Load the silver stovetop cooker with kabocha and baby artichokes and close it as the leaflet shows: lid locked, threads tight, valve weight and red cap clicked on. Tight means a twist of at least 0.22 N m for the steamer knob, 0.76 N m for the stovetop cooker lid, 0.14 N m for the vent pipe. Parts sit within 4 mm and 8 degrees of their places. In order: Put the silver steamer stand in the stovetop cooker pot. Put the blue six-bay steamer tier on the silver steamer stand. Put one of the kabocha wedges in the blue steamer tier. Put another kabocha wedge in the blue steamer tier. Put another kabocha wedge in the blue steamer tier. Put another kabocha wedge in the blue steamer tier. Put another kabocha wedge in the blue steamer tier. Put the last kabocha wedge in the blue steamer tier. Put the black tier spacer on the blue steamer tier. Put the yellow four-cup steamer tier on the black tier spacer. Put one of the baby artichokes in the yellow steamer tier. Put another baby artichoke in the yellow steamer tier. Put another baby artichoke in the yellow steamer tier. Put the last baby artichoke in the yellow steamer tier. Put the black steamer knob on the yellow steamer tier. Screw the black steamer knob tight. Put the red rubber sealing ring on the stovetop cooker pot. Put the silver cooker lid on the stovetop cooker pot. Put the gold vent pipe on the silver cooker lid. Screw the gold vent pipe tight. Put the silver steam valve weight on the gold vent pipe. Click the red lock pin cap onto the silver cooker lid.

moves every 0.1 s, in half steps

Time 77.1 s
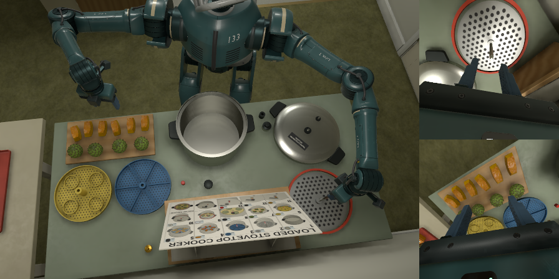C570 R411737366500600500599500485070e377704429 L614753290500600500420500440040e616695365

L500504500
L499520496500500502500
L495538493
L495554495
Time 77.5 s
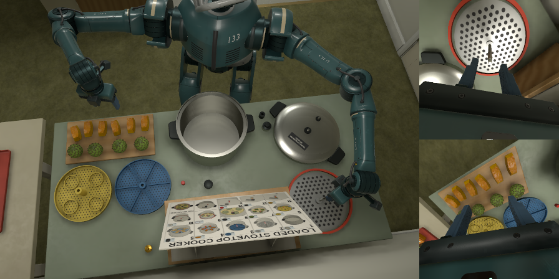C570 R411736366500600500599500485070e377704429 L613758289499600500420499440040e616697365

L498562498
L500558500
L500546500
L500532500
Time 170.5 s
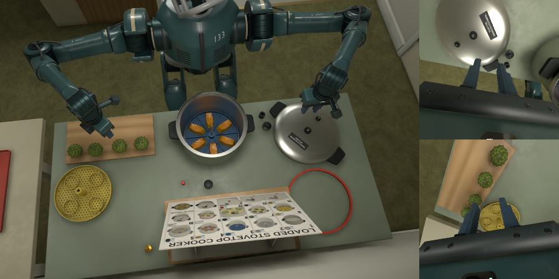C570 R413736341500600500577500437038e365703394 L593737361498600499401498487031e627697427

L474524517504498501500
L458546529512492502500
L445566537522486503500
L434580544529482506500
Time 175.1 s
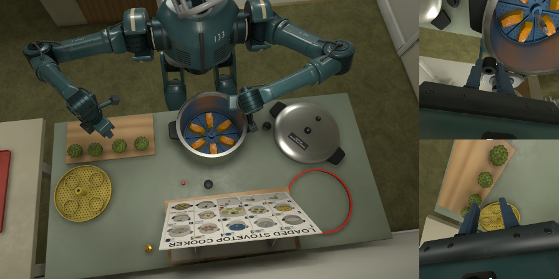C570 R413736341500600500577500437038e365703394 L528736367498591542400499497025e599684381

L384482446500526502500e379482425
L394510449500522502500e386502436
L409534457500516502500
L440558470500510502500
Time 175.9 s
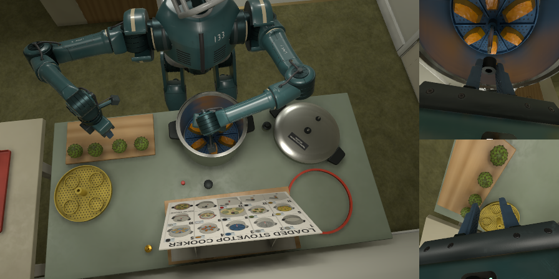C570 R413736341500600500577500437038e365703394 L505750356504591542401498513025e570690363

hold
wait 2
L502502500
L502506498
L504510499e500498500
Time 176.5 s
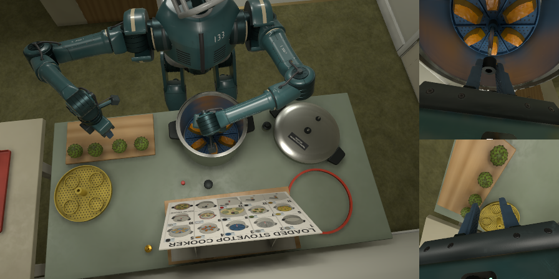C570 R413736341500600500577500437038e365703394 L505751356504591542401499514025e571690363

L504512501
L502512502
L500512500
L500510498
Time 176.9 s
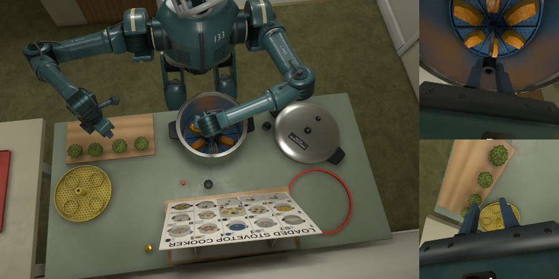C570 R413736341500600500577500437038e365703394 L505753356504591542401499514025e571691363

L500510500
L500512500
L500512500
L500510500
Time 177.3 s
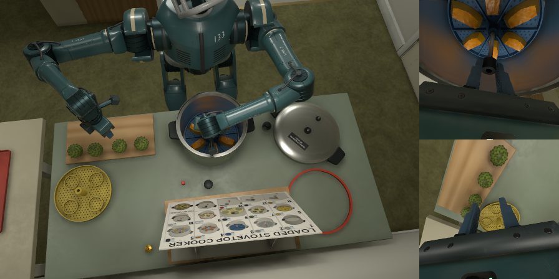C570 R413736341500600500577500437038e365703394 L505756356504591542401499514025e571692362

hold
hold
hold
L500522498500500498500
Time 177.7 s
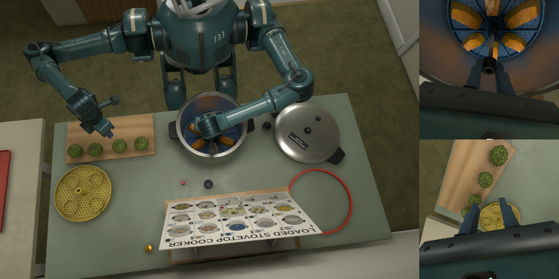C570 R413736341500600500577500437038e365703394 L505757356504591542401499514025e571693362

L499548496
L498574498
L498584498e491538491
L500574500
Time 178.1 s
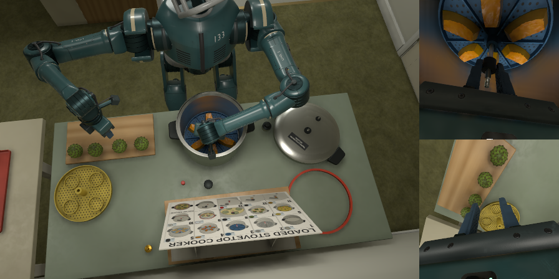C570 R413736341500600500577500437038e365703394 L505770355505591542401500514025e569700360

L500554500
L500534500
L500518500
L500506500
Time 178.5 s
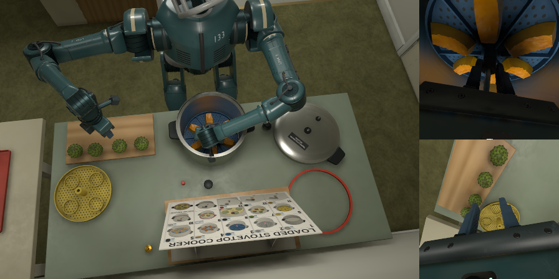C570 R413736341500600500577500437038e365703394 L505779355505591542401500513025e568704360

L500502500500500500510
L500500500500500500509
hold
hold
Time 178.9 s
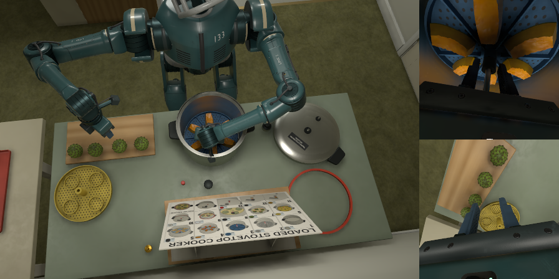C570 R413736341500600500577500437038e365703394 L505779355505591542401500513034e568704360

hold
hold
R490506487500502500504 L500476500
R476514470500504500500 L500450500
R462530454500514500500 L500422500
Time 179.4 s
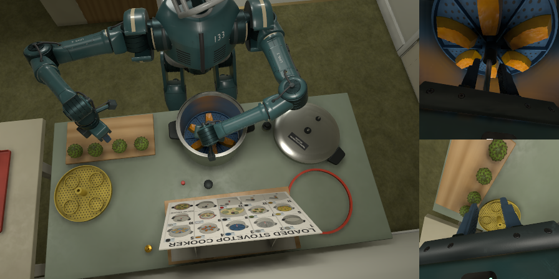C570 R410738337500600500576500435042e365704393 L505772355505591542401500514034e569701360

R452544439500526500500 L500404500e507446511
R441556425500540500500 L500392500e506438515
R436562419498550500500 L502390500
R433568416498554500500 L512392500500500500500
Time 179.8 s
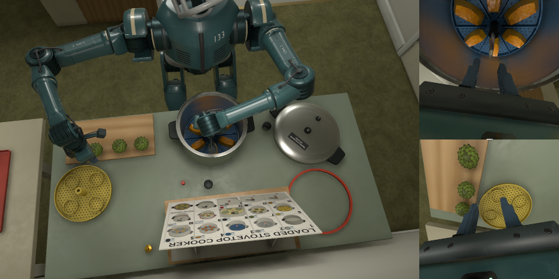C570 R397750321501600500552500415042e366705390 L506749355505591541401499514034e570690363

R433568416498552502500 L528398502498498500500
R434566418498550502500 L562416504492494501500e559454540
R440560423498548500500 L594436507486490502500e591460557
R448552434498536500500 L620460508482488502500e613478572
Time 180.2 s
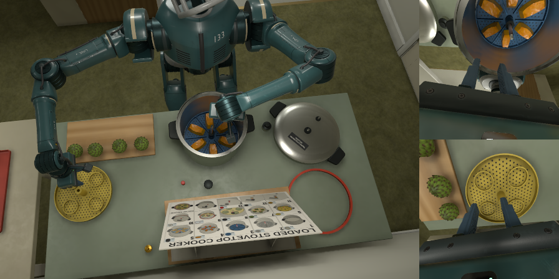C570 R384764304501600500519500402042e372707380 L521732356502594534400499508034e583680371

R459542446498524502500 L630478507480486501500e618496583
R469532460498512502500 L636494508478486501500e615512592
R481520473 L638500509478486499500e608524599
R492510487498502500500 L640508509478486499500e597538606
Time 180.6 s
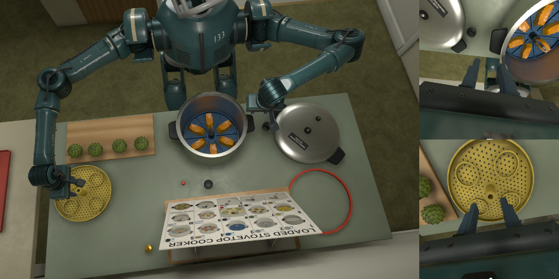C570 R378770297501600500512500401042e377709372 L550731358498598518400499498034e607682391

L638512507478486499500e584548608
L638516507478486497500e572554611
L634516508480486497500e556556606
R498500500 L618516508486490496500e539552588
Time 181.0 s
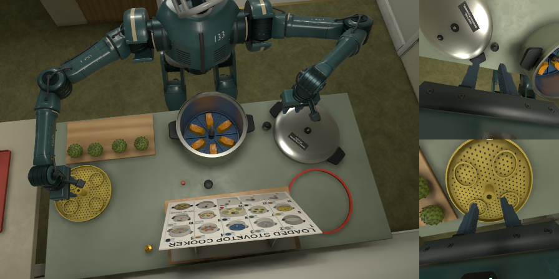C570 R378770297501600499511499401042e377709372 L578734360498600503401498488034e623693414

L600516507490494497500e523542568
L572512504
L548508502
L524504501500500498500
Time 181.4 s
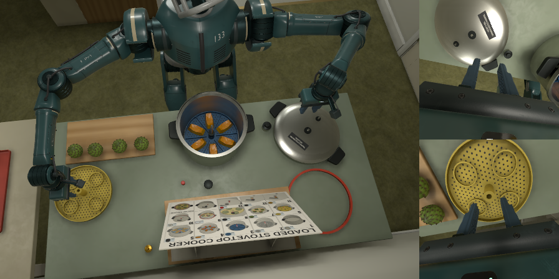C570 R377770297501600499511499401042e377709372 L592736361499600500401498486034e627700425

hold
hold
hold
R502522500502500500500
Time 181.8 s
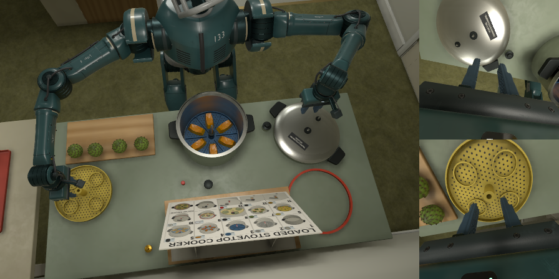C570 R377770297501600499511499401042e377709372 L592736361499600500401499486034e627700425

R504546501
R504556501
R502552500
R500544500
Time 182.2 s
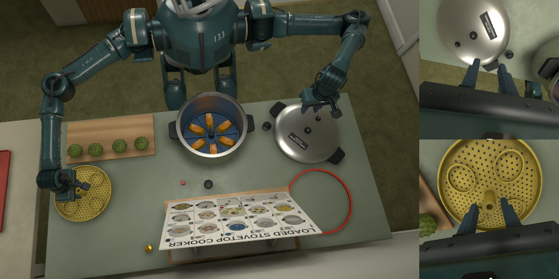C570 R378782297501600500511500401042e378713371 L592736361499600500401499486034e627700425

R500534500
R500524500
R500518500
R500514500
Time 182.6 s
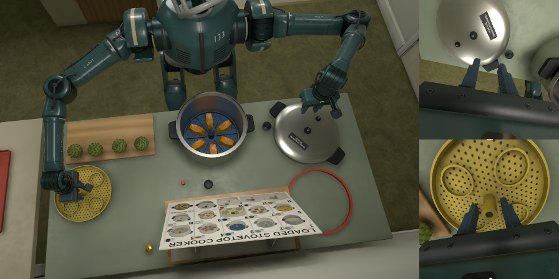C570 R378787297501600500511500401042e379715370 L592736361499600500401499486034e627700425

R500510500
hold
hold
R500500500500500502474
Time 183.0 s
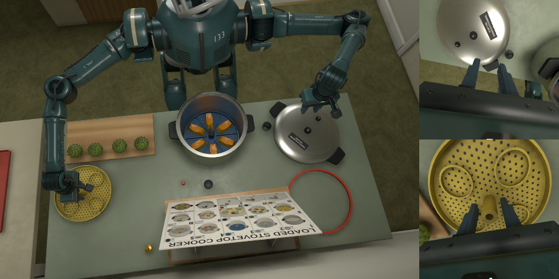C570 R378787297500600500511500401041e379716370 L592736361499600500401499486034e627700425

hold
R500500500500500500500
hold
hold
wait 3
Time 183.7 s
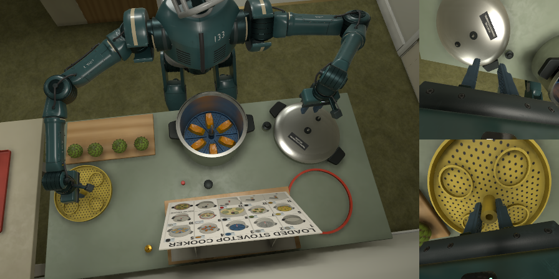C570 R378788297500600500511500401025e379716370 L592736361499600500401499486034e627700425

R500478500
R500452500
R506420501
R515400506500498500500e490458515
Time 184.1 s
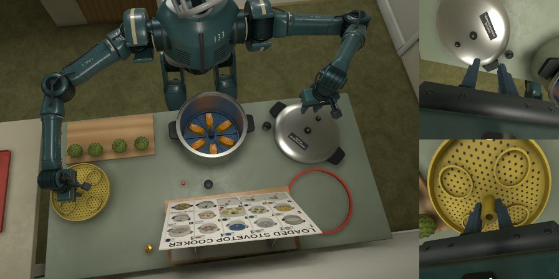C570 R378779297500600500511500401025e378713371 L592736361499600500401499486034e627700425

R542394518500490500500e485456518
R570402534500482500500e483462524
R593414543500472500500 L500500500
R604426548500462500500
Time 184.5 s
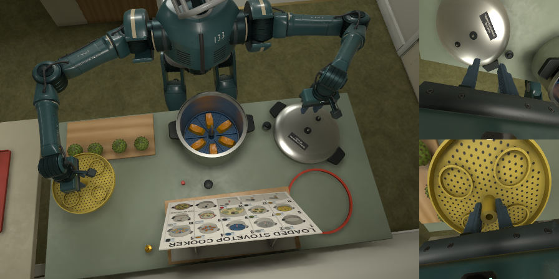C570 R392758303500600499524499403025e374705376 L592736361499600500401499486034e627701425

R612436551500456498500
R616442554502452498500
R618450554502452500500
R620454555500452500500
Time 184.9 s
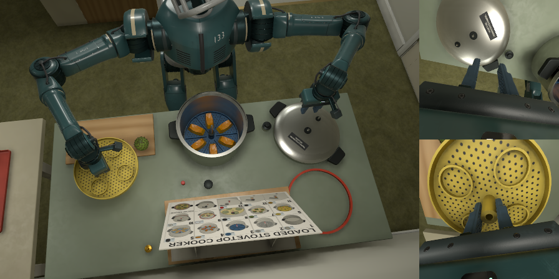C570 R415746314500600499554500416025e375701376 L592736361499600500401499486034e627701425

R622458555500450498500e526474473
R624460555500450498500e533468468
R623464557502450500500
R623466557502450500500
